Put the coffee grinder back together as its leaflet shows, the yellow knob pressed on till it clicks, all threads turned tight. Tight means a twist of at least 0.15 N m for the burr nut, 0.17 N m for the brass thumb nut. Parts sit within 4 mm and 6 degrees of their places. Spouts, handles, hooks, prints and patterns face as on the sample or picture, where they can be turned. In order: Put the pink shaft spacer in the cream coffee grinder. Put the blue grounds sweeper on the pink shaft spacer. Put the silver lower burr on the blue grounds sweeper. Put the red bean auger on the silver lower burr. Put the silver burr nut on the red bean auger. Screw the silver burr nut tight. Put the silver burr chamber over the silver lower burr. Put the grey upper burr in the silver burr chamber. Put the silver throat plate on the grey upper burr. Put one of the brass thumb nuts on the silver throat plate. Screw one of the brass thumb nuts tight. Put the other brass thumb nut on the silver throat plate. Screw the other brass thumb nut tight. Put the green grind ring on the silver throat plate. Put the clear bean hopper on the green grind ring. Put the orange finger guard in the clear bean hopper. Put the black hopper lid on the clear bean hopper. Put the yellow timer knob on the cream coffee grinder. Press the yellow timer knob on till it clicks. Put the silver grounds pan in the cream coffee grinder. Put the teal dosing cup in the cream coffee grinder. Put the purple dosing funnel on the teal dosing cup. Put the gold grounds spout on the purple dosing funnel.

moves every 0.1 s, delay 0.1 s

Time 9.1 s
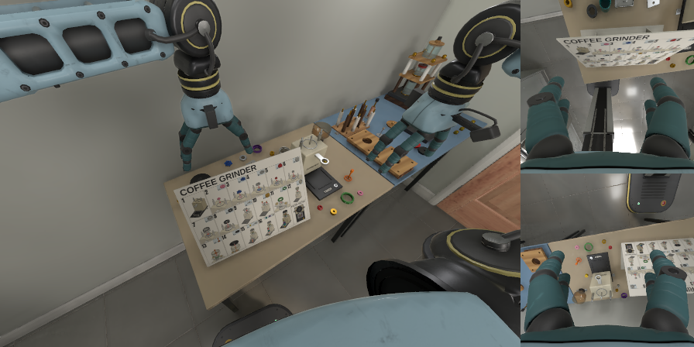C550 R577575327500600500407500463112t519434631i519566631m481566631r481434631e617531262 L477571325500600500593500537112t519566631i519434631m481434631r481566631e423519270 E478550

R499499498 L499499498
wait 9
B500498501
B500491503
L500500499 B501481506
B502472508
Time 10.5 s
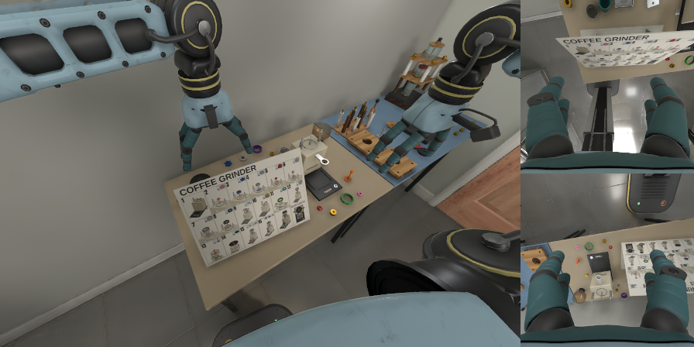C550 R578574327500600500407500463112t519434631i519566631m481566631r481434631e618531262 L477571325500600500593500537112t519566631i519434631m481434631r481566631e423519271 E478550

B502464511
B503457513
B503451515
B504446516
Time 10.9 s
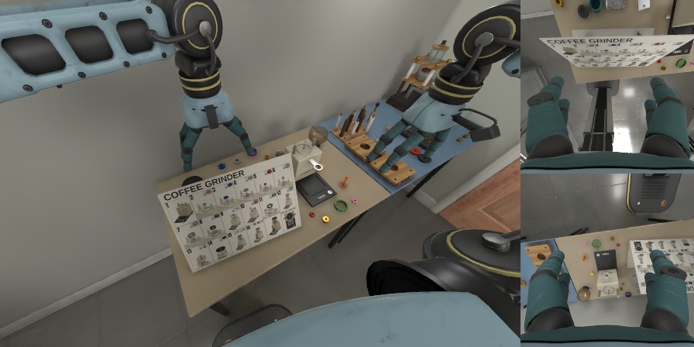C550 R578575327500600500407500463112t519434631i519566631m481566631r481434631e615531261 L477571325500600500593500537112t519566631i519434631m481434631r481566631e421519270 E478550

B504443517
B504441518
B504442518
B504443518
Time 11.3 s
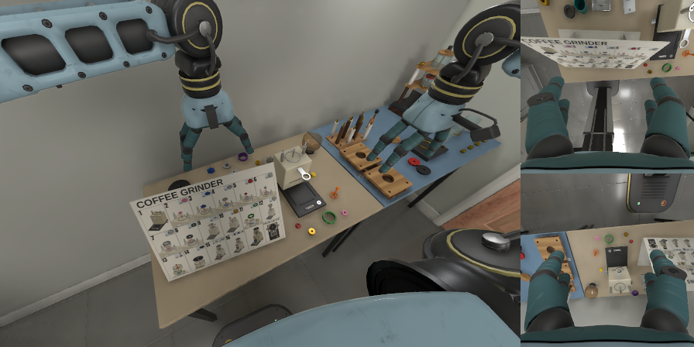C550 R577575327500600500407500463112t519434631i519566631m481566631r481434631e615531260 L477571325500600500593500537112t519566631i519434631m481434631r481566631e421519270 E478550

B503446516
R498499498 B503451515
B503457513
B502464511
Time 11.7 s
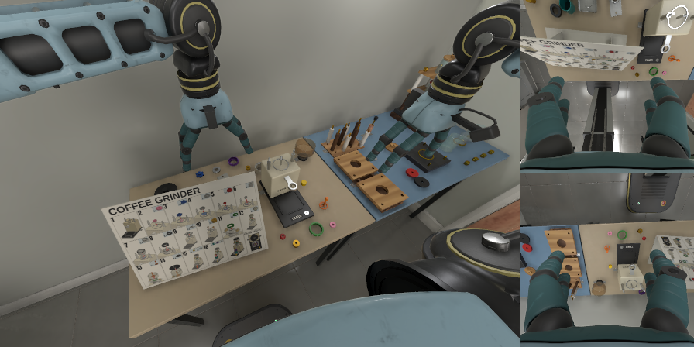C550 R577575327500600500407499463112t519434631i519566631m481566631r481434631e615531261 L476571325500600500593500537112t519566631i519434631m481434631r481566631e420519269 E478550

B501472509
B501481506
B501490503
hold
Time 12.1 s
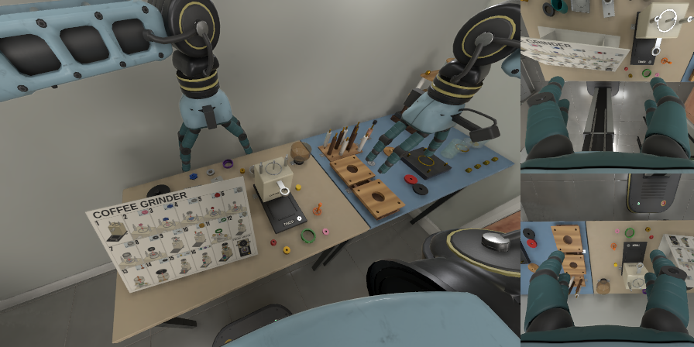C550 R577575327500600500407499463112t519434631i519566631m481566631r481434631e616531262 L476571325500600500593500537112t519566631i519434631m481434631r481566631e421519269 E478550

hold
hold
hold
hold
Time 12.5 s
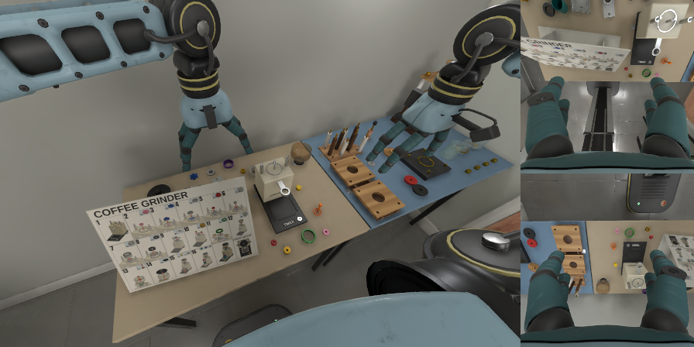C550 R577575327500600500407500463112t519434631i519566631m481566631r481434631e618531263 L477571325500600500593500537112t519566631i519434631m481434631r481566631e423519270 E478550

R500504499t500507500i500493500m500493500r500507500
R498508499501499500500t500512500i500488500m500488500r500512500
R495517498t500511500i500489500m500489500r500511500
R493526499502498500500t500511499i500489499m500489499r500511499
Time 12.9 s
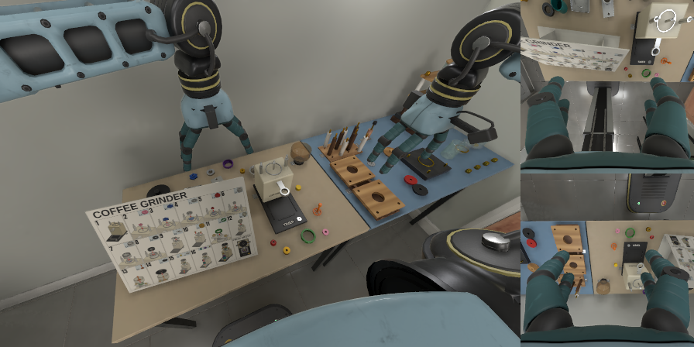C550 R577576327500600500407500463098t519443631i519557632m481557632r481443632e617531262 L476571325500600500593500537112t519566631i519434631m481434631r481566631e423519270 E478550

R492536499502497501500t500511500i500489500m500489500r500511500
R491543500502496501500t500511494i500489496m500489496r500511496
R490547500503496501500t500513487i500488489m500488489r500512489
R490548500503496501500t500516483i500484484m500484484r500516484
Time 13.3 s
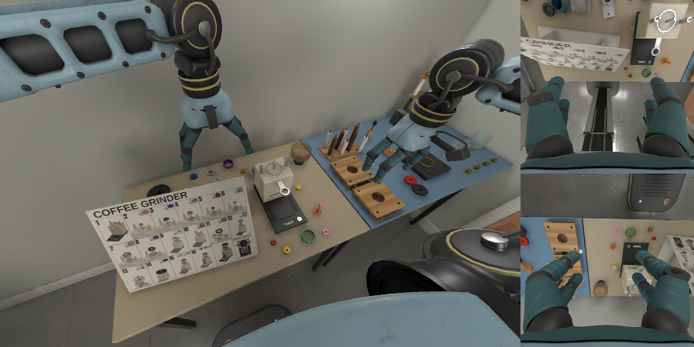C550 R575588327499600502408500460070t519458628i519544630m481544630r481456630e617531262 L477571325500600500593500537112t519566631i519434631m481434631r481566631e423519270 E478550

R489549499503496501500t500513486i500485484m500485484r500515484
R490548499503496502500t500509490i500489488m500489488r500511488
R490549499503496502500t500508495i500492492m500492492r500508492
R490549500503496502500t500508497i500492495m500492495r500508495
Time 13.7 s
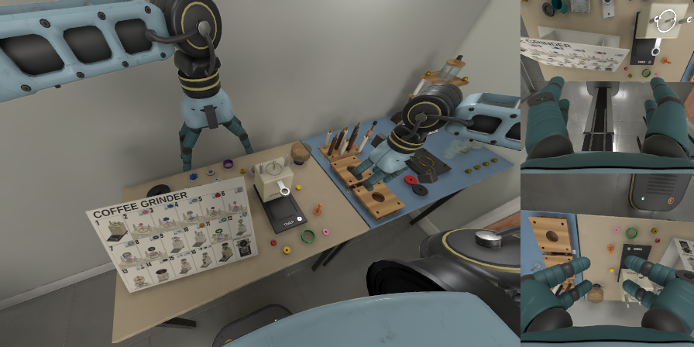C550 R572603328498600504410500456037t519474611i519527612m481527612r481473612e617532265 L477571325500600500593500537112t519566631i519434631m481434631r481566631e423519270 E478550

R489549500503495501500t500503499i500492498m500492498r500508498
R489549500503495501500t500503500i500498499m500498499r500502499
R489549499503496501500t500502499i500498498m500498498r500502498
R490549500503496502500t500506497i500494496m500494496r500506496
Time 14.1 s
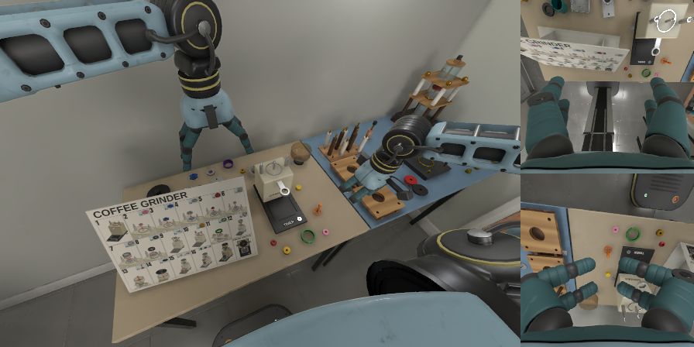C550 R569620329496600507413500451024t519480609i519521609m481521609r481479609e617536272 L477571325500600500593500537112t519566631i519434631m481434631r481566631e423519270 E478550

R490549500503496502500t500501499i500497499m500497499r500503499
R490549500503496502500t500503498i500493497m500493497r500507497
R490549500503496501500t500498502i500501502m500501502r500499502
R490550499503496501500
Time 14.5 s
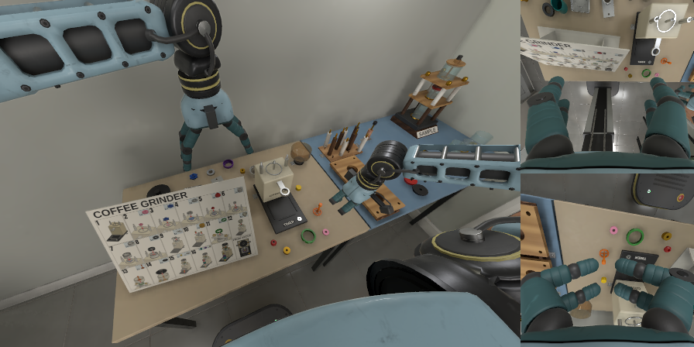C550 R566634329494599509414499448016t519483607i519515606m481515606r481485606e617540277 L477571325500600500593500537112t519566631i519434631m481434631r481566631e423519270 E478550

R489549500503496501500
R489549500503496501500i500502501m500502501r500498501
R490549500503496502500
R490549499503496502500
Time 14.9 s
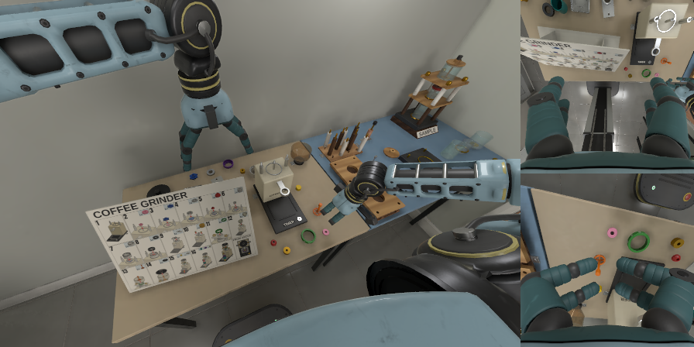C550 R563650330492599511417500444021t519481609i519518609m481518609r481482609e616549283 L477571325500600500593500537112t519566631i519434631m481434631r481566631e423519270 E478550

R491546499503496502500
R491541499
R493531499502497501500
R495522500
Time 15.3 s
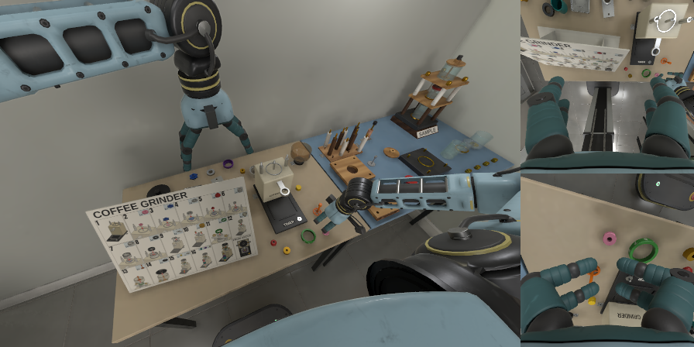C550 R560664330490599513419499441021t519481609i519518609m481518609r481482609e613559288 L477571325500600500593500537112t519566631i519434631m481434631r481566631e423519270 E478550

R497512499
hold
hold
hold
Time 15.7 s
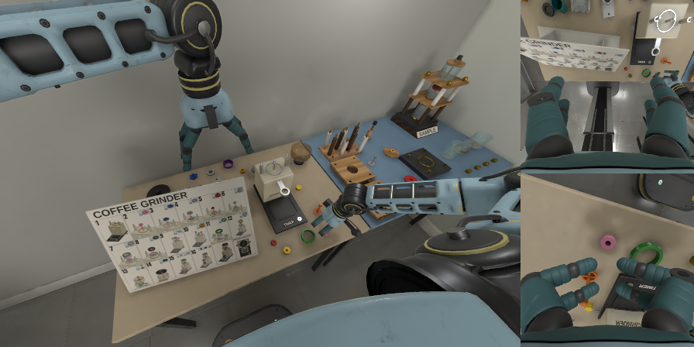C550 R559668330489598514420499440021t519481609i519518609m481518609r481482609e612563289 L477571325500600500593500537112t519566631i519434631m481434631r481566631e423519270 E478550

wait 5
R499498498
hold
hold
hold
hold
R499504499
R499509499
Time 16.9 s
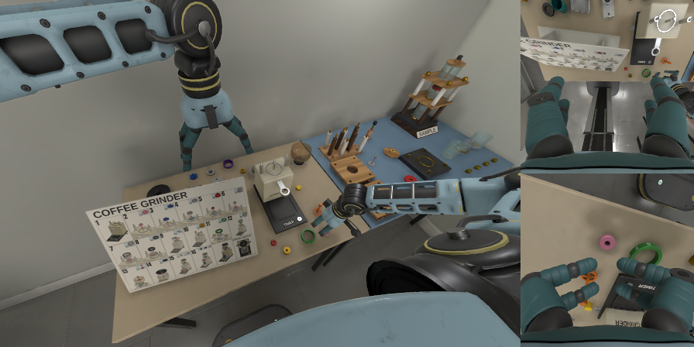C550 R559668330489598514420500440021t519481609i519518609m481518609r481482609e612563289 L477571325500600500593500537112t519566631i519434631m481434631r481566631e423519270 E478550

R499516498
R499522498
R500523498501500499500
R500521499
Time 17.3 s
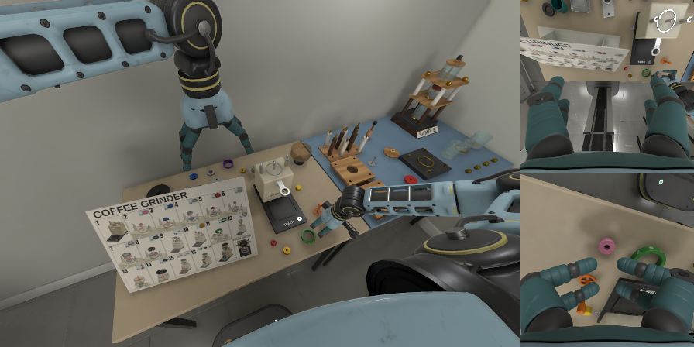C550 R559672330489598514420499440021t519481609i519518609m481518609r481482609e611566290 L477571325500600500593500537112t519566631i519434631m481434631r481566631e423519270 E478550

R500514499
R499509499
R499504499500500500500
hold
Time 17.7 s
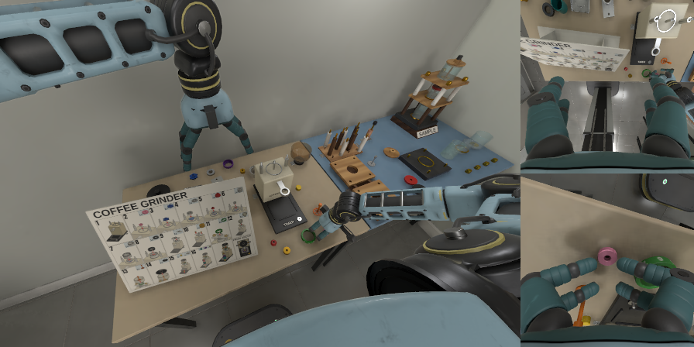C550 R559678330490598514420500440021t519481609i519518609m481518609r481482609e609570291 L477571325500600500593500537112t519566631i519434631m481434631r481566631e423519270 E478550

hold
hold
Rt500505500i500495500m500495500r500505500
hold
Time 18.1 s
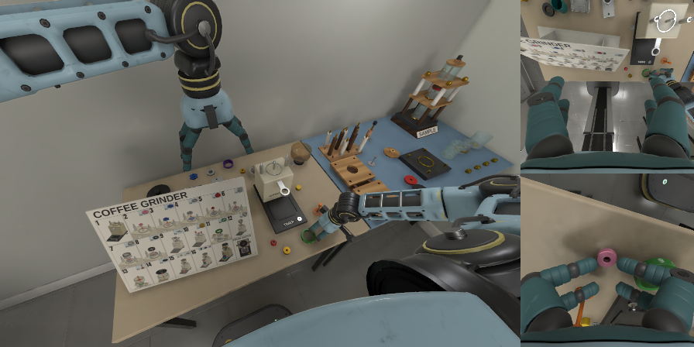C550 R559678330490598514420500440021t519482609i519518609m481518609r481482609e609570291 L477571325500600500593500537112t519566631i519434631m481434631r481566631e423519270 E478550

Rt500505500i500495500m500495500r500505500
Rt500505500i500495500m500495500r500505500
Rt500501500i500500501m500495500r500505500
Rt500500499m500495500r500505500
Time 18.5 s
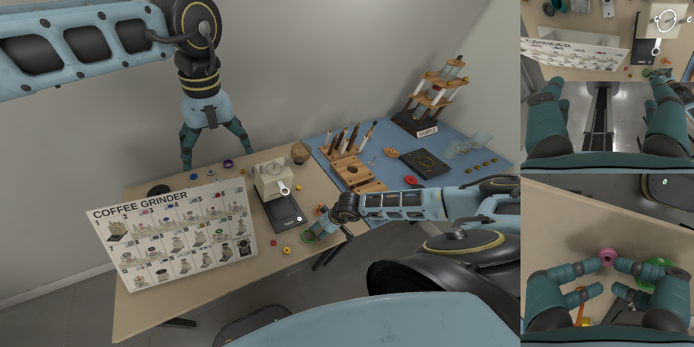C550 R559678330490598514420500440012t519487610i519514610m481511609r481489609e609570291 L477571325500600500593500537112t519566631i519434631m481434631r481566631e423519270 E478550

Ri500500499m500495500r500505500
Rm500495500r500505500
Ri500499499m500499500r500501500
Rt500503499i500495498m500498498r500502498
Rt500505498i500492496m500495496r500505496
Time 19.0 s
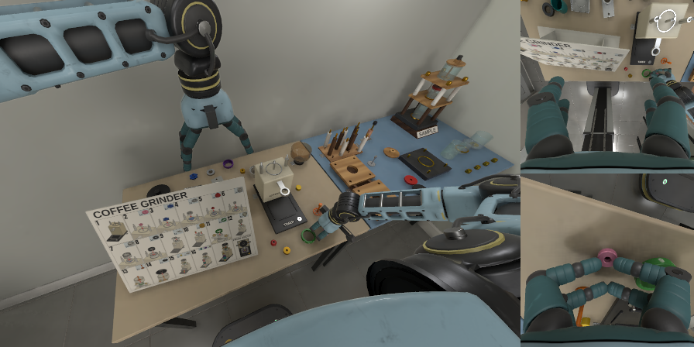C550 R559678330490598514420500440012t519486609i519514609m481507609r481493609e609570291 L477571325500600500593500537112t519566631i519434631m481434631r481566631e423519270 E478550

Rt500506496i500490494m500493494r500507494
L498499498
Rm500495496r500505496 L495500495
L489501490500499500500
L478503482500497500500
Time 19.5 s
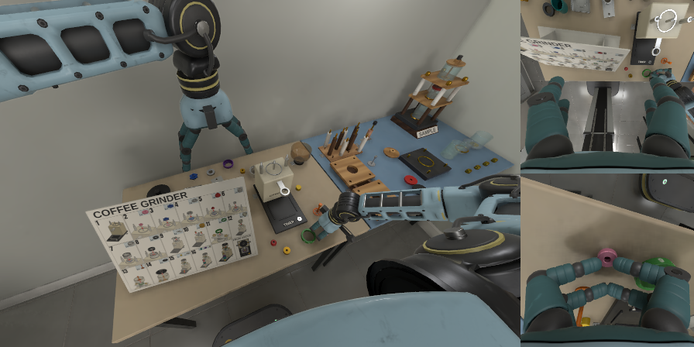C550 R559678330490598514420500440012t519486609i519514610m481506607r481494607e609570291 L476571325500600500593500537112t519566631i519434631m481434631r481566631e422519270 E478550

L467504474500495500500
L456506465500494500500
R499498499 L448507459500493500500
L444508455500492500500
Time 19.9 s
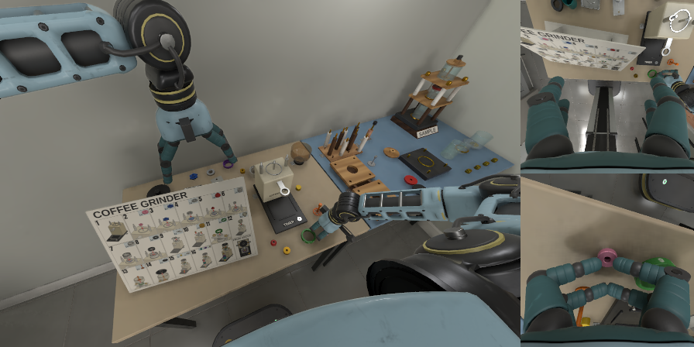C550 R559678330490598514420500440012t519486609i519514610m481506607r481494607e609570291 L466573317500600500591500542112t519566631i519434631m481434631r481566631e413518265 E478550

R500497499 L442509453499492500500e448503453
R500497499 L441509452499492500500
R500496499 L441509452499492500500
R499492498 L441509452499492500500
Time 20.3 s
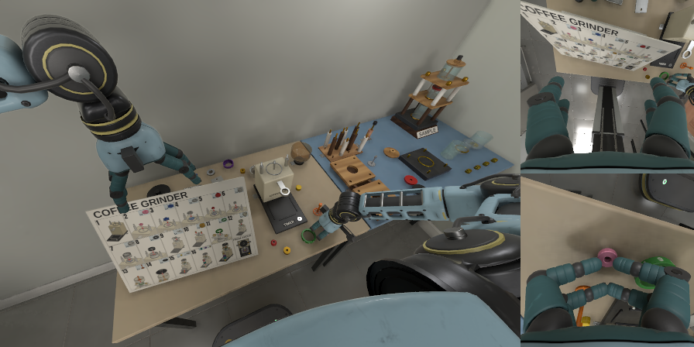C550 R559678330490598514420500440012t519487609i519514610m481506607r481494607e610570291 L449575304500600501587499549112t519566631i519434631m481434631r481566631e396519251 E478550

R496487497500498500500 L441509452499492501500
R489479494500494500500 L441509452499492501500
R480472489500489500500 L441509452499492501500e471528435
R468466482500482500500 L441509452499492501500e476532433
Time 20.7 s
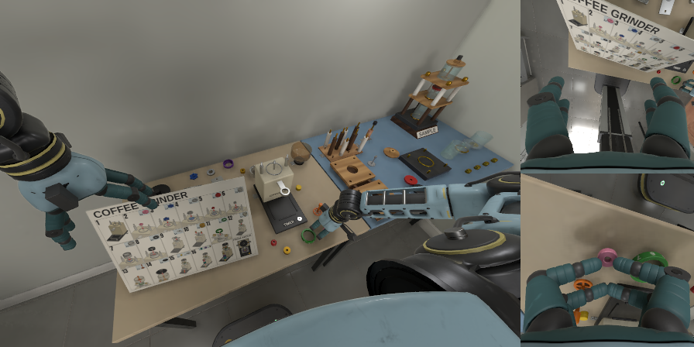C550 R557672329489598514423500436012t519487609i519514610m481506607r481494607e611567290 L429578288500600501582499557112t519566631i519434631m481434631r481566631e380527228 E478550

R457463476500476500500 L442509453499492501500
R449462473500472500500 L446509456499493500500
R444462471500469500500 L451508460499493501500
R443462470500468500500e489510514 L462506469
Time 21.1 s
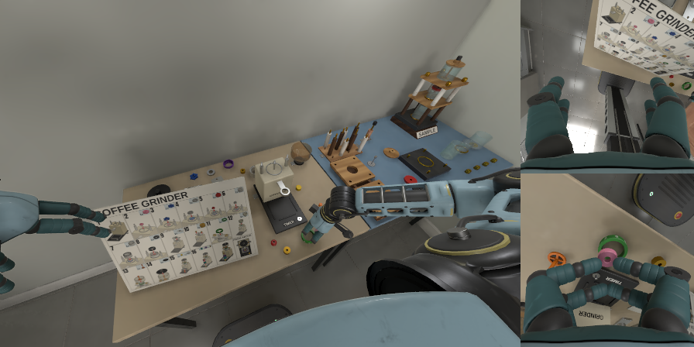C550 R545663323487598511439500421012t519487609i519514610m481506607r481494607e611566291 L414581276501600501578499563112t519566631i519434631m481434631r481566631e376536212 E478550

R442462469500468500500 L473504477499496501500
R442462469500467500500 L485502486
R442462469499467500500 L493501493
R442462469499467500500 L497500497
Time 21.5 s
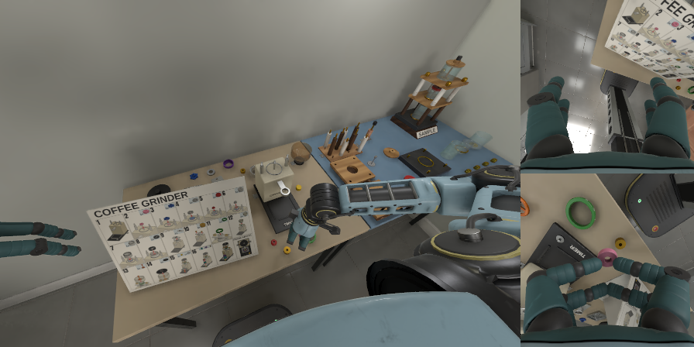C550 R527651313484599506470501405012t519487609i519514610m481506607r481494607e607570296 L405582270500600501575499566112t519566631i519434631m481434631r481566631e376544201 E478550

R442462469500467500500
R442462469500467500500
R443462469500468500500
R446465470500470500500e442517532
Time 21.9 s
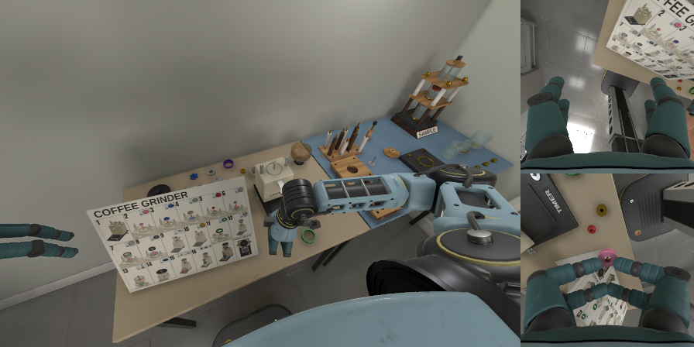C550 R506638303483599499509500400012t519487609i519514610m481506607r481494607e592581306 L405582269500600500575500566112t519566631i519434631m481434631r481566631e376545201 E478550

R452468473500473500500
R463475479500479500500
R474482485500485501500
R486490491500491501500
